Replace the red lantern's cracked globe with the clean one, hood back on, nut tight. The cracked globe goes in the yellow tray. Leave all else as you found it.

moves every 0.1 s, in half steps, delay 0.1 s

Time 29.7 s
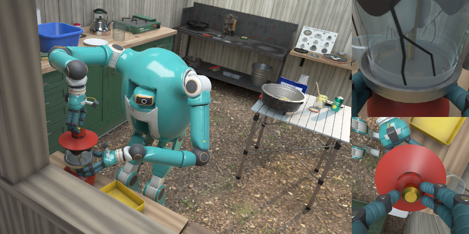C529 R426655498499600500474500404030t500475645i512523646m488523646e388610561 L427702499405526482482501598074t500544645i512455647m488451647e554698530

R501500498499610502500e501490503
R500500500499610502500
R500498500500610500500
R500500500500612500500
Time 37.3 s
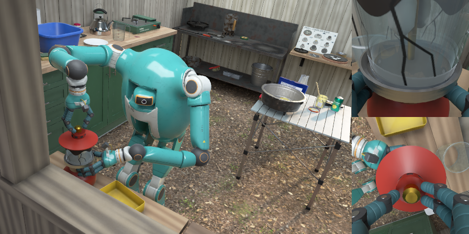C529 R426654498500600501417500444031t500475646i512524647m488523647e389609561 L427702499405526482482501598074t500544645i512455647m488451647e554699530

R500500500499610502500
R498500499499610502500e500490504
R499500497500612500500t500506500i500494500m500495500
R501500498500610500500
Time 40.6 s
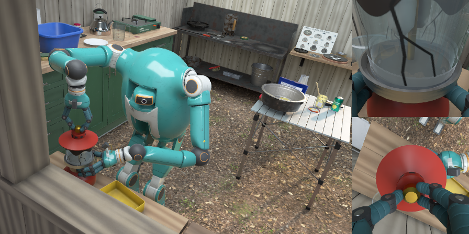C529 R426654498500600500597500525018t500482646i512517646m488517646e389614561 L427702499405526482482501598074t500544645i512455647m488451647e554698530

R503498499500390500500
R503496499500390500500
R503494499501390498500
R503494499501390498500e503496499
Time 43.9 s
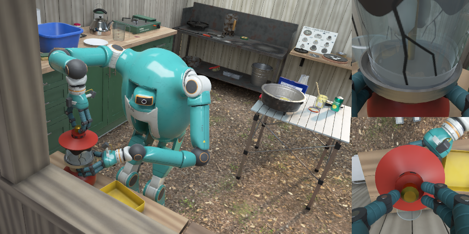C529 R426654498500600500572500430031t500476646i512524647m488524647e389612561 L427702499405526482482501598074t500544645i512455647m488451646e554698530

R502500501500610500500
R500502500500610500500e500494500
R501498498500608500500
R501498498499608502500
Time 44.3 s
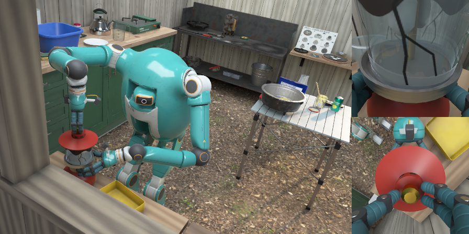C529 R426654498500600500500500400031t500476646i512524647m488524647e389611561 L427702499405526482482501598074t500544645i512455647m488451646e554698530

R500500500499610502500
R500500500500610500500e499490502
R500500500500608500500
R501500498499608502500t500505500i500495500m500495500
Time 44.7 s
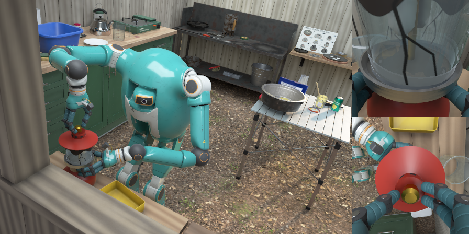C529 R426654498500600501428500431031t500476646i512524647m488524647e389609561 L427702499405526482482501598074t500544645i512455647m488451646e554699530

R501500498499608502500m500494500
R501500498500602500500t500506500i500495500m500494500e501490503
R500500500500564500500t500506500i500495500m500494500
Rt500500499i500495500m500499500
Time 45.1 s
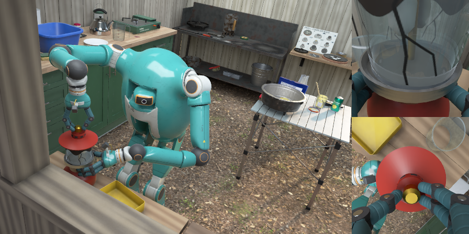C529 R426654498500600501400500490021t500481646i512519647m488520648e389608562 L427702499405526482482501598074t500544645i512455647m488451646e554698530

Rt500499499i500498500m500499499
R500500500500500500500t500507498i500497499m500494498
Rt500512496i500494497m500490496
R501500498500498500500m500491497
R500500500500484500500i500493497m500491497
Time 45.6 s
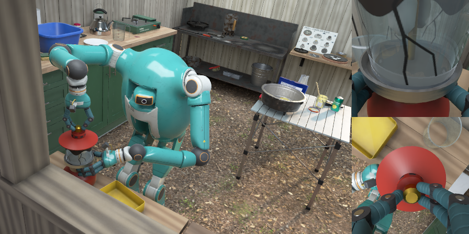C529 R427654498500600501400500492018t500482645i512517646m488518647e389608561 L427702499405526482482501598074t500544645i512455647m488451646e554698530

R500498500500464500500i500494498
R500498500500434500500
R500500500501406498500t500511496m500491497
R500498500501392498500i500493498
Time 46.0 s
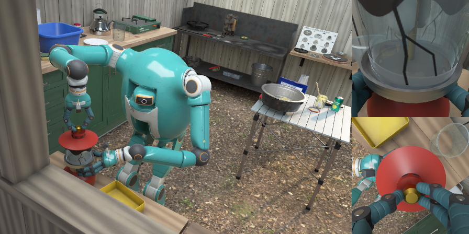C529 R427654498500600501414500448018t500482645i512517646m488518647e389609561 L427702499405526482482501598074t500544645i512455647m488451646e554698530

R500498500501390498500m500490497e501502498
R500500500500390500500
R500498500499390497500t500512496
R500498500501388498500t500513495i500493497m500489496
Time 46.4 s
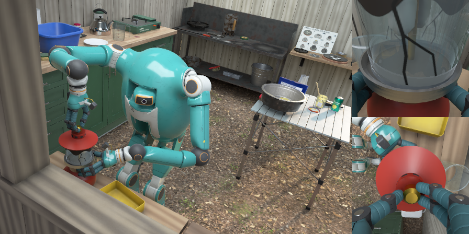C529 R426654498500600500478500402018t500482645i512516646m488518647e389611561 L427702499405526482482501598074t500544645i512455647m488451646e554698530

R500500500501388498500t500514494i500492497e501502498
R501500498500390500500
R501498498500390500500t500514495
R503498499501388498500
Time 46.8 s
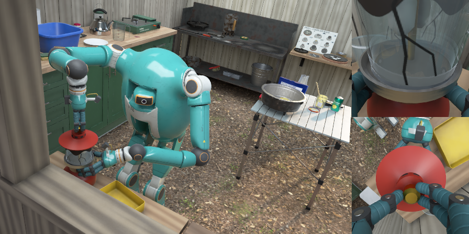C529 R426654498499600500547500412018t500482645i512516646m488518647e388611561 L427702499405526482482501598074t500544645i512455647m488451646e554698530

R503498499501388498500
R502498501501390498500e500500500
R503498499501390498500
R503498499501390498500
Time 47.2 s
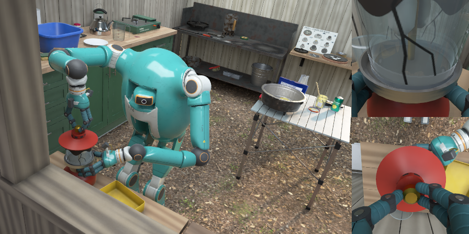C529 R426654498500600500597500474018t500482646i512516646m488517646e388612561 L427702499405526482482501598074t500544645i512455647m488451646e554698530

R503498499500388500500
R503498499500388500500e503498499
R503498499501388498500
R503498499501388498500
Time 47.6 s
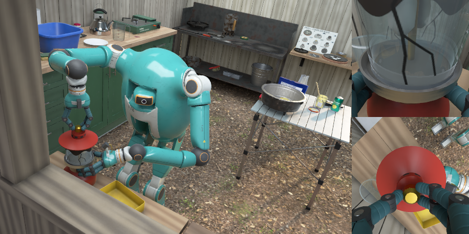C529 R426654498499600500585500553018t500482646i512516646m488517646e389613561 L427702499405526482482501598074t500544645i512455647m488451646e554698530

R504496500501390498500
R504494500501390498500
R504494500501390498500e503494499
R504492500500388500500
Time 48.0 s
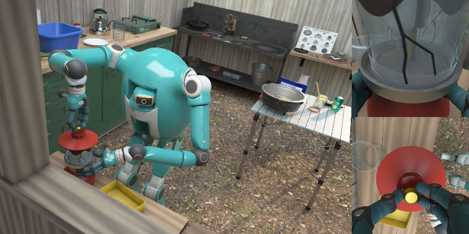C529 R426654498500600500510500599018t500482646i512516646m488518647e389614560 L427702499405526482482501598074t500544645i512455647m488451646e554698530

R504490501500396500500
R502496501501434498500
R500500500501476498500
hold
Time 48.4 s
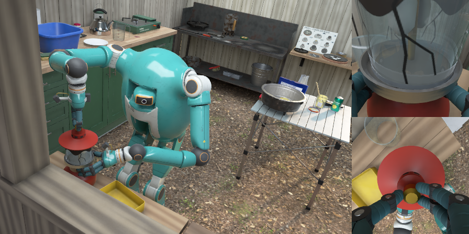C529 R426653498500600500462500592017t500482646i512516646m488518647e389614560 L427702499405526482482501598074t500544645i512455647m488451646e554698530

hold
R500496500500500500500t500513495i500494498m500490497 Lt500488499i500510499m500508500
R500492500t500511496m500491498 Lt500499500i500500501m500500501
R500484500i500495499m500492498e502482501 Lt500501500i500498500m500499500
R500478500t500510496e503474503 Lt500502500i500497500m500497500
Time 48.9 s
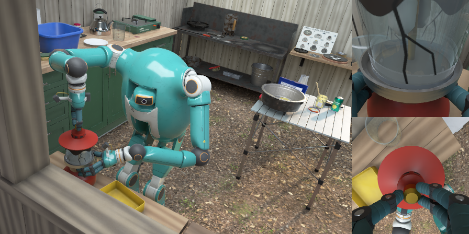C529 R426652498500600500461500592018t500482646i512516646m488518647e389613560 L427702499405526482482500598076t500545645i512454647m488450646e554698530

R497480501e500476504 Lt500503500i500497500m500497500
R493486502t500509497e498480506 Lt500509500i500493500m500493500
R471496508500504500500 Lt500518500i500486500m500485500
R449494517500510500500t500508497 L503496499t500514500m500485500
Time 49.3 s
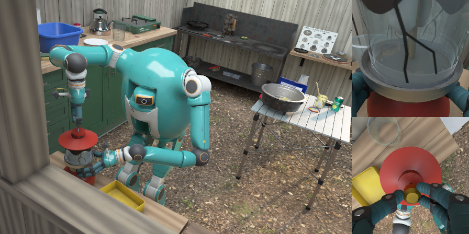C529 R425648498500600500462500592018t500483645i512517647m488519647e388608562 L427702499405526482482500598088t500552646i512448647m488444646e554698530

R424500527500514500500 L520492503m500493500
R404502532500518500500 L541488509m500502500
R397504534502520501500i500495498 L566478512501500498500
R400512532502520501500m500492497e451504554 L581466512501500496500t500503500i500497500m500501500
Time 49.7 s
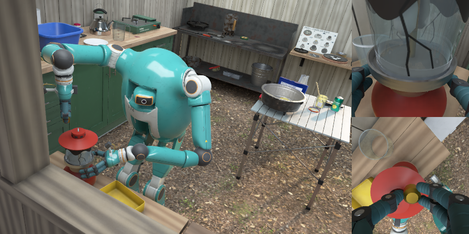C529 R410648503500600500471500596018t500482645i512517647m488519647e380609569 L432701500405526483482500598109t500563646i512438647m488435646e558698531

R417542526500522500500e456516548 L577448506503502486500
R441574520500524500500e464534538 L560430499503504475500
R466600511502522501500e476546523 L544420491503506469500
R488604504499520502500 L533414487506506468500
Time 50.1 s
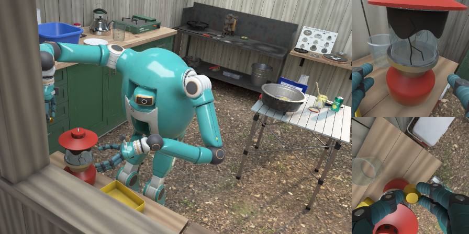C529 R392659509500600500489500599018t500482645i512517646m488519647e370616580 L449688501409538484483500599113t500566646i512436647m488436647e571687522

R501610503499518502500 L531416486506506466500
R502610501500518500500 L529416485505506465500e476410412
R500610500500520500500 L529416485505506465500e470408420
R499610502500520500500 L527422487506506468500
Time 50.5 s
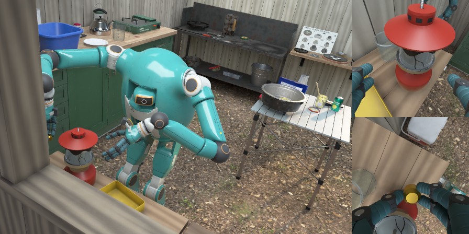C529 R391683509500600501503499600018t500482645i512517646m488519647e369627581 L455670498421560490488501599113t500566646i512435647m488436647e567669504

R501610503500518500500 L523438490504504474500
R500604500499518502500 L515454493503502482500
R500586500497514501500 L508478497
R500566500498510499500 L503494499
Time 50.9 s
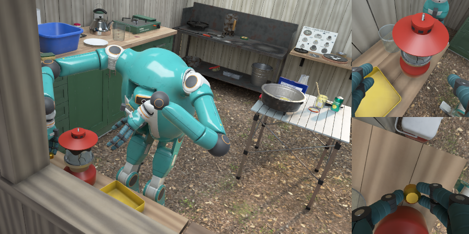C529 R391703509500600501515499599018t500482645i512517646m488519647e370637580 L460659496431572493490500599113t500566646i512435647m488436647e563657497

R502544501500506500500
R500532500e503508497
R500526500e503506499
R499522502
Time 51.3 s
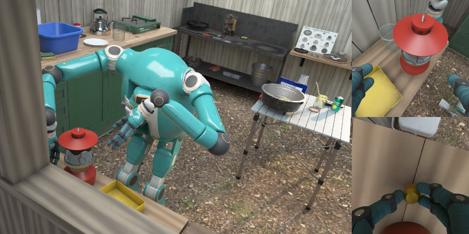C529 R391715509500600501520499598018t500482645i512517646m488519647e371642580 L460659496432573493490500600113t500566646i512435647m488436647e563657496

R500512500
hold
L500500500
hold
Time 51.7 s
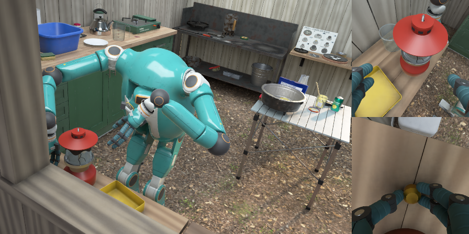C529 R391718509500600501520500598018t500482645i512517646m488519647e372643580 L460659496432573493490500600113t500566646i512435647m488436647e563657496

hold
R500502500
R500506500
hold
hold
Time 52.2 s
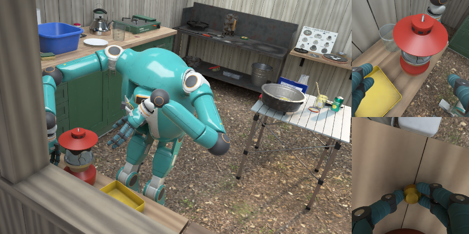C529 R391718509500600500520500598018t500482645i512517646m488519647e372643580 L460658496432573493490500600113t500566646i512435647m488436647e563657496

R499502502t500506498i500496499m500494498
R499500502t500502500i500499500m500498500
R500500500t500499500i500501500m500501500
Rt500498500i500502500m500502500
R500500500t500497500i500503500m500503500
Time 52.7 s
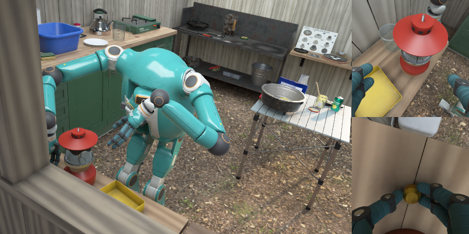C529 R391718509500600501520500598021t500480646i512518646m488520647e372643580 L460659496432573493490500600113t500566646i512435647m488436647e563657496

R500496500t500496500i500505500m500504500
R500476500t500494500i500507500m500506500
R500450500t500497500i500503500m500502500
R501424498t500490499i500510500m500509499
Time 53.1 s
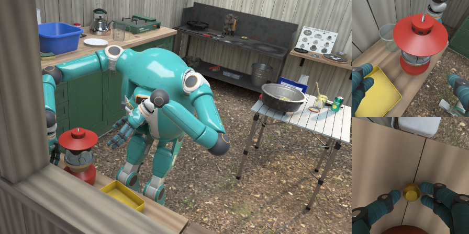C529 R391714509499600501520500598031t500476646i512523646m488524647e371642580 L460659496432573493490500600113t500566646i512435647m488436647e563657496

R501406498t500486499i500514500m500513499
R501398498t500487500m500512500
R500396500m500508500e493444502
R500396500e496444500
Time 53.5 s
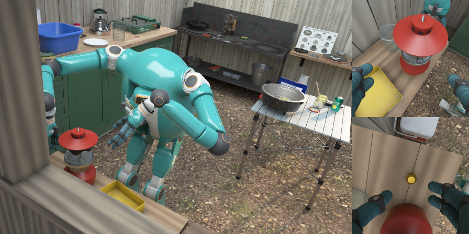C529 R391694509499600500520500598056t500463645i512536647m488536647e369634581 L460659496432573493490500600113t500566646i512435647m488436647e563657496

R498396499e500446500
R501396498
R501398498
R503400497500502500500
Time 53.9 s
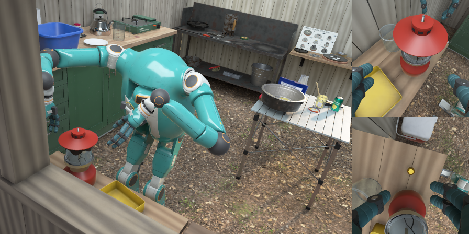C529 R391669509499600500520500598059t500461646i512538646m488538647e369620580 L460659496432573493490500600113t500566646i512435647m488436647e563657496

R511402494
R537414486
R565438480e536464462
R585466473e543476454
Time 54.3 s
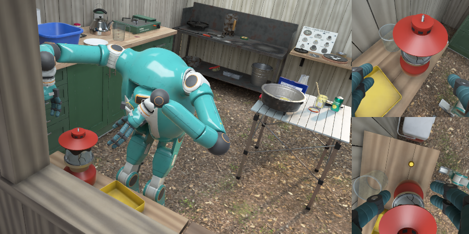C529 R397653507500600500521500598059t500461646i512538646m488538647e372613577 L460659496432573493490500600113t500566646i512435647m488436647e563657496

R594488467e550488448
R598500469e552496449
R591500470e551496455
R573502477e544498463
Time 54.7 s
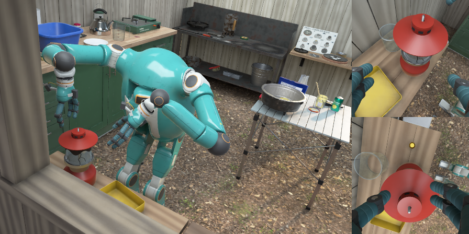C529 R417650501499600501521500598059t500461646i512538646m488538647e382609567 L460659496432573493490500600113t500566646i512435647m488436647e563657496

R554500482e533498474
R527502491
R508498497
hold
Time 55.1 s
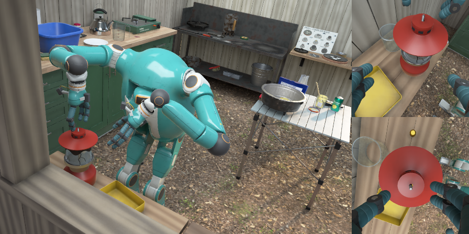C529 R426650498499600501521500598059t500461646i512538646m488538647e390609561 L460658496432573493490500600113t500566646i512435647m488436647e563657496

R500500500
R500504500
R500516500
R500530500
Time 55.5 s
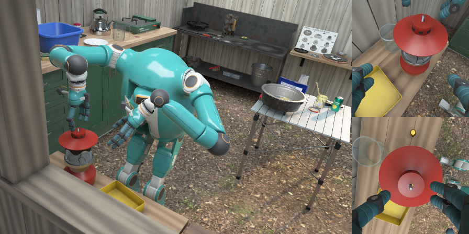C529 R426651498499600500521500598059t500461646i512538646m488538647e389610561 L460658496432573493490500600113t500566646i512435647m488436647e563657496

R499536502
R499534502t500503500i500497500m500497500
R498528499t500504499
R500524500t500502500i500498500
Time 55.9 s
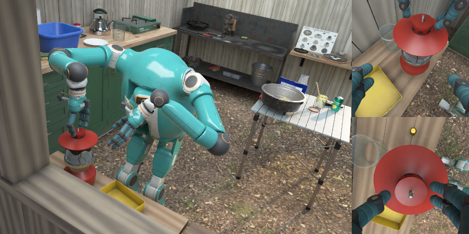C529 R426658498499600500521500598056t500463646i512536646m488536647e388613561 L460659496432573493490500600113t500566646i512435647m488436647e563657496

R500516500t500505500i500496500m500496500
R500506500t500500501i500499500m500499500
Rt500499500
Rt500504500i500496500m500496500
Rt500506500i500495500m500495500
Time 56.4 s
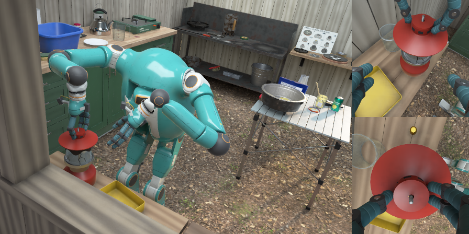C529 R426660498499600500521500598052t500465646i512534647m488534647e388615561 L460659496432573493490500600113t500566646i512435647m488436647e563657496

Rm500495500
Rt500501500i500499500m500499500
Rt500506498i500496499m500496499
Rt500511497i500492498m500492498
Rt500515496i500489498m500490498
R500496500m500490498
R500488500i500489498m500490498
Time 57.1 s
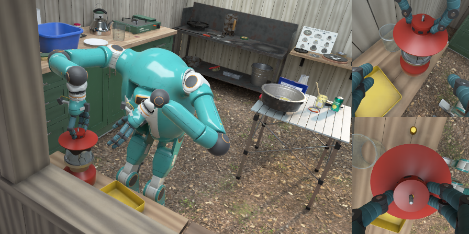C529 R426660498499600500521500598045t500469645i512532646m488531646e388615561 L460659496432573493490500600113t500566646i512435647m488436647e563657496

R500474500
R500460500
R500446500
R501442498
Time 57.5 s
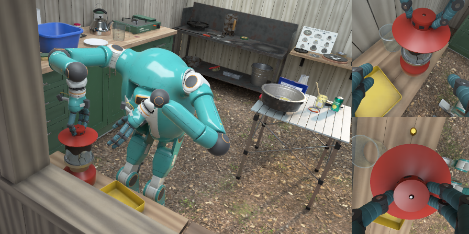C529 R426654498499600500521500598045t500469645i512531646m488531646e389611561 L460658496432573493490500600113t500566646i512435647m488436647e563657496

R500448500e510466502
R500460500e509464504
R500476500e505476504
Re501492503
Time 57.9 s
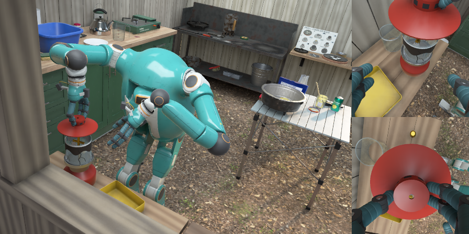C529 R426644498499600500521500598045t500469645i512531646m488531646e391604561 L460658496432573493490500600113t500566646i512435647m488436647e563657496

R500500500
hold
hold
hold
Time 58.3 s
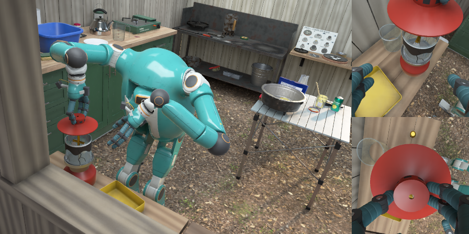C529 R426644498499600500521500598045t500469645i512531646m488531646e391604561 L460659496432573493490500600113t500566646i512435647m488436647e563657496

R486498520
R471498542 L497500501501500498500
R454496566e437484559 L481500506501494496500
R446496580501500498500e431476574 L461502513500486494500
R441496587e430486582 L443504519501478492500
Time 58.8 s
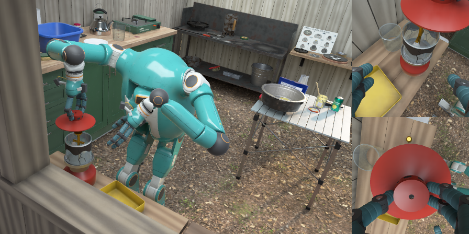C529 R419643508499600500521500598045t500469645i512531646m488531646e379602573 L458659497433574492487499599113t500566646i512435647m488436647e558656494

R441498589 L429504524504472491500
R441496587 L424504525504468491500
R445496582 L427504523502470490500
R457496567 L441504520501476492500
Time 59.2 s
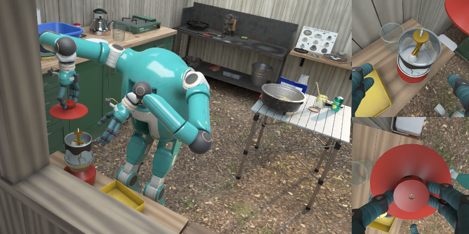C529 R408643524500600500521500598045t500469645i512531646m488531646e369602586 L445660501440578482470499595113t500566646i512435647m488436647e541654492

R469496548 L458502514500482494500
R484498524 L481502506
hold
L500500500502500501500
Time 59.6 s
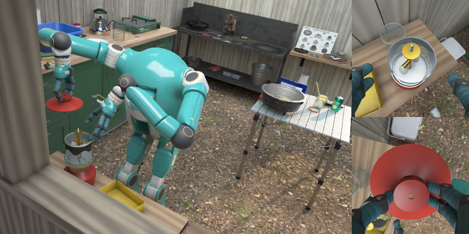C529 R401642535500600500521500598045t500469645i512531646m488531646e363602598 L436660504447581475457500590113t500566646i512435647m488436647e526651492

hold
L500500500500500500500
L500500500
L494508498
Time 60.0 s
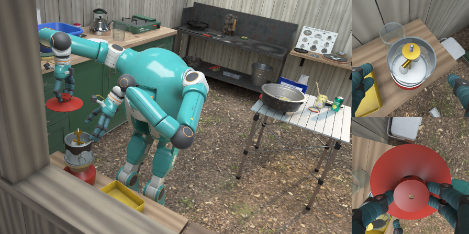C529 R401643535500600500521500598045t500469645i512531646m488531646e363602597 L436660504447581475457500590113t500566646i512435647m488436647e526651492

L485520494
L478532491
L474540490
L472542489e489526511
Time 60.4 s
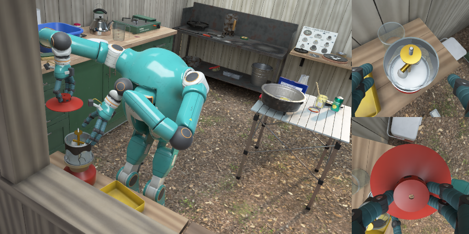C529 R401643535500600500521500598045t500469645i512531646m488531646e363602597 L431666502447581475457500590113t500566646i512435647m488436647e525653493

L474540490
L476536489t500495500i500504500m500504500
L480528490
L488522493t500498500i500499500m500501500
